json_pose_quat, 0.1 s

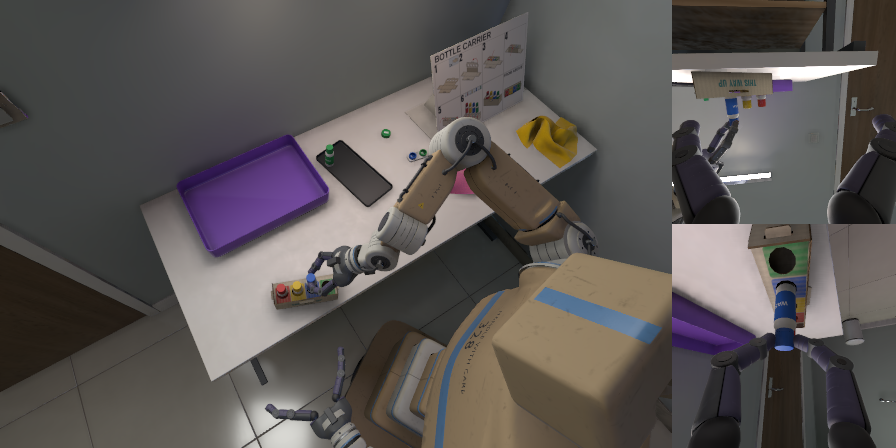R 475 -35 129, 56 32 -77, -50 87 0, 17, tips 0 -16 146, 0 17 146. L 385 161 75, 88 -40 -26, 41 91 0, 126, tips 0 101 127, 0 -100 130. Base. Camera 308 185 963, 20 -41 -89, -87 -49 2
{"right": {"position": [0.475, -0.035, 0.129], "rotation": [0.331, -0.242, 0.908, 0.088], "gripper": 0.017, "thumb": [0.000, -0.016, 0.146], "index": [0.000, 0.017, 0.146]}, "left": {"position": [0.385, 0.161, 0.075], "rotation": [0.594, 0.166, 0.776, -0.128], "gripper": 0.126, "thumb": [0.000, 0.101, 0.127], "index": [0.000, -0.100, 0.130]}, "base": [0.000, 0.000, 0.000]}

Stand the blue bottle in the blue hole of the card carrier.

{"right": {"position": [0.475, -0.034, 0.112], "gripper": 0.002, "thumb": [0.000, -0.005, 0.141], "index": [0.000, 0.000, 0.139]}, "left": {"position": [0.385, 0.162, 0.075], "thumb": [0.000, 0.101, 0.126], "index": [0.000, -0.103, 0.128]}}
